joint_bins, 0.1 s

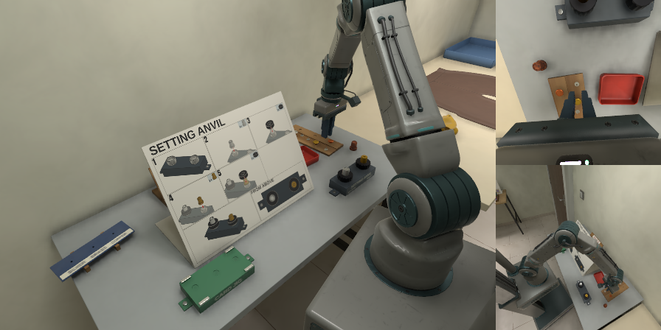R joints 33 39 -17 99 16 45 -47, 428 -381 75, 0 1 -100, 20 98 1, 12. Torso joints 548. Base. Camera 38 530 647, 51 -63 -59, -79 -61 -2

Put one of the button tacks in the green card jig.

129 130 129 128 129 126 127 28 128 128 128 128
